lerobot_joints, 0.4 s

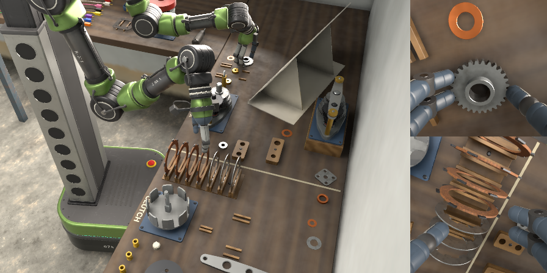R joints 10 8 125 -38 -108 -136, 459 -357 982, 0 -1 -100, -27 96 -1, 61, tips 0 -40 145, 12 38 146, -12 38 146. L joints -6 13 92 -33 -84 -123, 580 230 837, 0 -1 -100, 59 81 -1, 52, tips 0 37 145, 12 -33 147, -12 -32 147. Torso joints 624. Base. Camera 548 -1189 1863, -7 69 -72, 100 9 -1
{"right_j1.pos": 10.5, "right_j2.pos": 7.8, "right_j3.pos": 125.3, "right_j4.pos": -37.9, "right_j5.pos": -108.3, "right_j6.pos": -136.3, "right_grip.pos": 48, "right_thumb_x.pos": 0.0, "right_thumb_y.pos": -39.5, "right_thumb_z.pos": 145.5, "right_index_x.pos": 11.5, "right_index_y.pos": 38.0, "right_index_z.pos": 146.4, "right_middle_x.pos": -11.5, "right_middle_y.pos": 38.2, "right_middle_z.pos": 146.1, "left_j1.pos": -5.6, "left_j2.pos": 12.8, "left_j3.pos": 92.4, "left_j4.pos": -33.2, "left_j5.pos": -83.6, "left_j6.pos": -123.0, "left_grip.pos": 41, "left_thumb_x.pos": 0.0, "left_thumb_y.pos": 36.9, "left_thumb_z.pos": 145.2, "left_index_x.pos": 11.5, "left_index_y.pos": -32.9, "left_index_z.pos": 146.7, "left_middle_x.pos": -11.5, "left_middle_y.pos": -31.7, "left_middle_z.pos": 146.7, "t1.pos": 624.0, "forward.pos": 0.0, "left.pos": 0.0, "turn_left.pos": 0.0}

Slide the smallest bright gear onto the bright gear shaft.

{"right_j1.pos": 10.4, "right_j2.pos": 7.8, "right_j3.pos": 125.2, "right_j4.pos": -37.9, "right_j5.pos": -108.3, "right_j6.pos": -136.3, "right_grip.pos": 48, "right_thumb_x.pos": 0.0, "right_thumb_y.pos": -39.4, "right_thumb_z.pos": 145.5, "right_index_x.pos": 11.5, "right_index_y.pos": 38.0, "right_index_z.pos": 146.4, "right_middle_x.pos": -11.5, "right_middle_y.pos": 39.0, "right_middle_z.pos": 146.1, "left_j1.pos": -5.5, "left_j2.pos": 12.8, "left_j3.pos": 92.3, "left_j4.pos": -32.9, "left_j5.pos": -83.9, "left_j6.pos": -123.2, "left_grip.pos": 18, "left_thumb_x.pos": 0.0, "left_thumb_y.pos": 0.4, "left_thumb_z.pos": 131.5, "left_index_x.pos": 11.5, "left_index_y.pos": -4.8, "left_index_z.pos": 137.8, "left_middle_x.pos": -11.5, "left_middle_y.pos": -3.8, "left_middle_z.pos": 137.8, "t1.pos": 623.9, "forward.pos": 0.1, "left.pos": 0.0, "turn_left.pos": 0.0}
